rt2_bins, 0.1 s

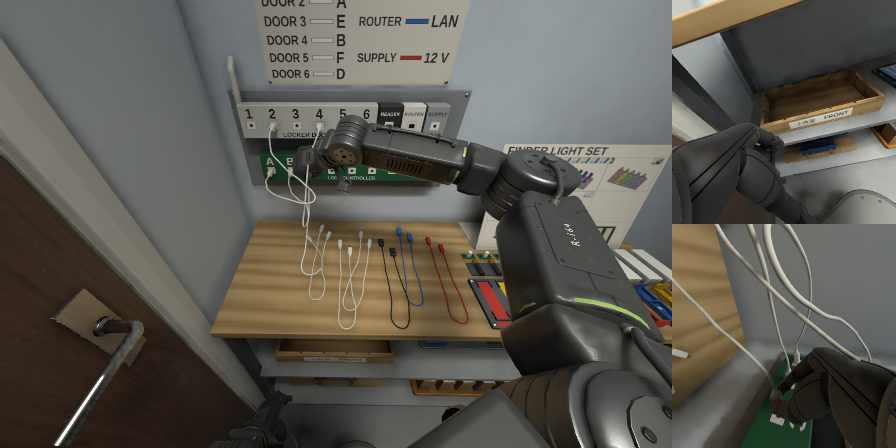R 652 -194 1037, 64 -30 -71, 42 91 0, 2, tips 12 29 105, 13 48 106, 5 38 53, -8 36 47, -19 35 42. L 265 16 661, -23 -32 -92, -97 13 20, 81, tips 13 10 103, 18 -89 104, 3 -90 105, -11 -90 102, -24 -88 86. Base. Head -24 40. Camera 130 -36 1326, 70 -31 -64, -41 -91 0

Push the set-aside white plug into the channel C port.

0 128 128 128 128 128 128 255 128 128 128 128 128 128 128 128 128 128 128 128 128 128 128 128 128 128 128 128 128 0 128 128 128 128 128 128 128 128 128 128 128 128 128 128 128 128 128 128 128 128
